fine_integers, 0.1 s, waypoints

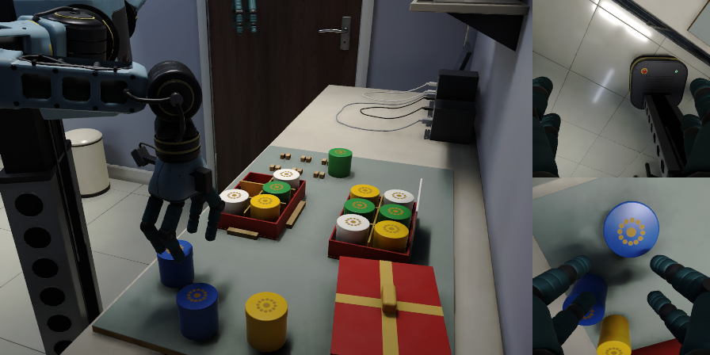R 231 -466 107, 0 0 -100, 70 72 0, 48, tips 19 -32 130, 19 32 131, -19 32 131, -19 -33 131. L 413 298 307, 0 0 -100, 0 -100 0, 112, tips 19 66 131, 19 -66 131, -19 -66 131, -19 66 131. Base. Camera 256 -1043 475, 15 89 -43, 99 -16 0
23090,-46639,10692,-11831,-29059,7,4835,1884,-3240,13037,1857,3216,13054,-1857,3244,13082,-1857,-3256,13077,41321,29754,30655,-31411,-6,27,11170,1856,6611,13104,1857,-6610,13103,-1857,-6609,13104,-1857,6615,13101,0,0,0

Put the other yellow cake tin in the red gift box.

23403,-46943,10718,-11828,-29059,12,5125,1884,-3650,13038,1857,3634,13057,-1857,3662,13084,-1857,-3674,13079,41302,29732,30665,-31416,-6,12,11170,1856,6611,13104,1857,-6610,13103,-1857,-6608,13104,-1857,6615,13101,12,14,1
